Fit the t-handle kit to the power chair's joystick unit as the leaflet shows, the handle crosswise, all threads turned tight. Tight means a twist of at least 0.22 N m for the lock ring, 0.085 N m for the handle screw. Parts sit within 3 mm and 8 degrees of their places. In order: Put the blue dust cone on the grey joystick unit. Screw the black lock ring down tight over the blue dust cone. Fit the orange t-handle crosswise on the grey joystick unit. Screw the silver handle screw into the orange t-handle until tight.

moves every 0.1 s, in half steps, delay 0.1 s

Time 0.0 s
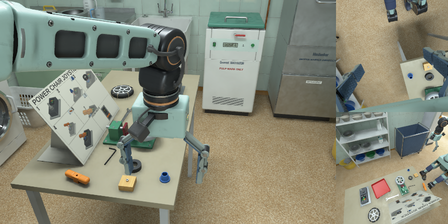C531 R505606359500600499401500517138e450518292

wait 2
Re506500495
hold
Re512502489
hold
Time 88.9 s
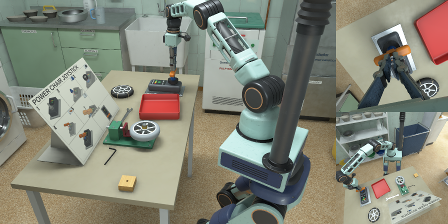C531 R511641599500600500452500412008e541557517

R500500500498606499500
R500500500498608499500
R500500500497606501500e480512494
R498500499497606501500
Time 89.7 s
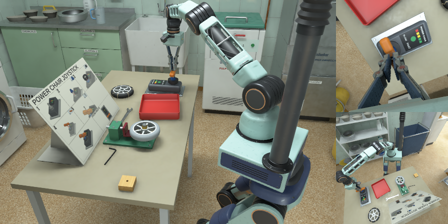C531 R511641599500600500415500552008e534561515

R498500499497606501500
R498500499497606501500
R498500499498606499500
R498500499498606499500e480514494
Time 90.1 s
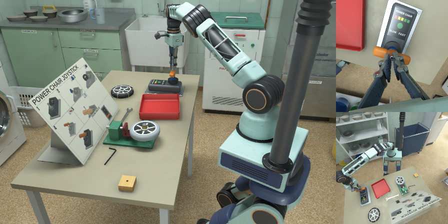C531 R511641599500600500478500598008e532563514

R500500500498606499500
R500500500498606499500
R500500500498600499500
R500500500498564499500
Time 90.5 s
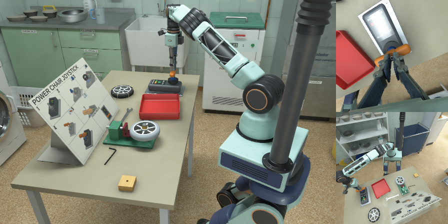C531 R511641599500600500553500585008e529566513

hold
hold
R500500500500500500500
R500500500500500500510
R500500500500500500508
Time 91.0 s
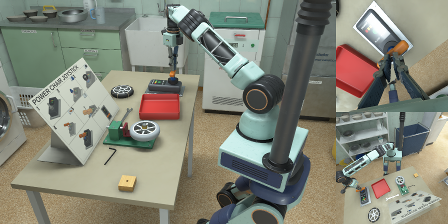C531 R511641599500600500561500579008e528566513

hold
hold
R500500500500492500500
R500500500502456501500
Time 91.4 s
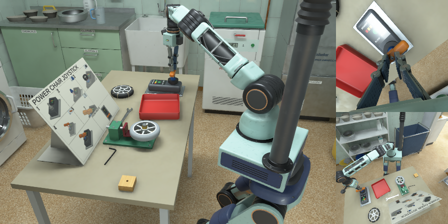C531 R511641599500600500561500579016e528566513

R500498500502416501500
R500498500502398501500
R500500500502394501500
R500500500502392501500e508494503
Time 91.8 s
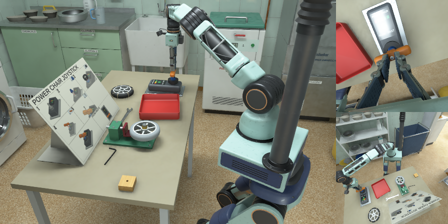C531 R511641599500600500503500600016e531563514

R500500500502394501500
R498500499503394499500
R500500500503392499500
R500498500502392501500
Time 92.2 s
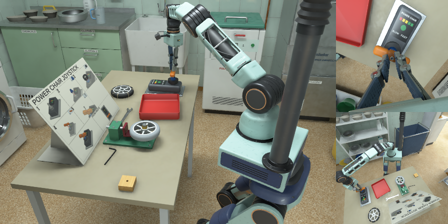C531 R511641599500600500430500572016e533561514

R502500501500394500500
R500500500502394501500
R500500500502394501500
R500500500502394501500
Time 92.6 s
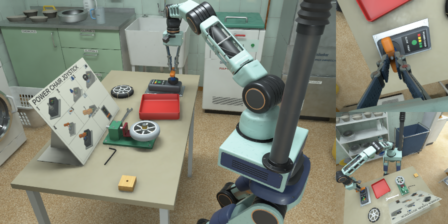C531 R511641599500600500400500499016e537559516

R500500500502394501500
R500500500502394501500
R500498500503394499500e509496504
R500500500503394499500
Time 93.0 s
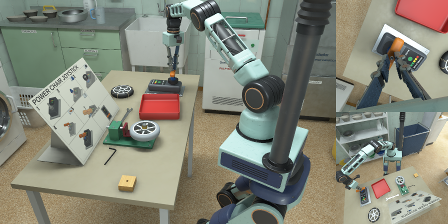C531 R511641599500600500432500427016e541558517

R498500499502394501500
R500500500500394500500
R502500501502394501500
R500502500502392501500
